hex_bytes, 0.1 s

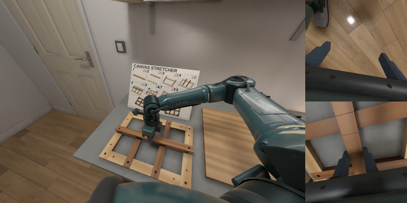R -5 472 295, -1 100 -3, 30 3 95, 29. L -344 939 -220, 0 100 1, -94 1 -35, 110. Base. Head -20 39. Camera 1341, 0 63 77, 100 0 0

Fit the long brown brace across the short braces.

8067FD80D7E6809800FFF800800800800800800000800800800800800
